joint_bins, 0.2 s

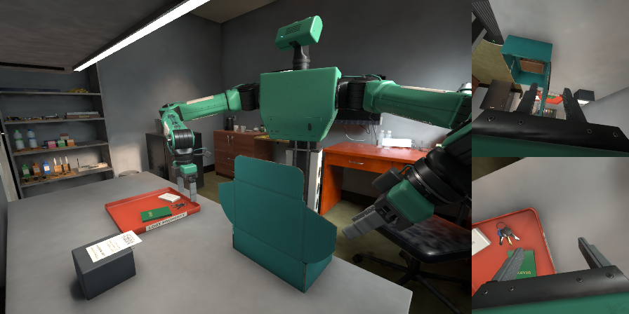R joints 70 56 -88 109 75 -80 77, 527 -288 107, -2 0 -100, 40 92 0, 96. L joints 76 43 -77 64 120 -85 -87, 691 269 216, -16 -63 -76, 97 -25 0, 44. Torso joints 688. Base. Camera 1099 256 429, -84 -48 -23, -49 87 -2

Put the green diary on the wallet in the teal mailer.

125 137 130 106 132 135 110 217 128 128 128 128 128 128 128 103 129 128 128 128
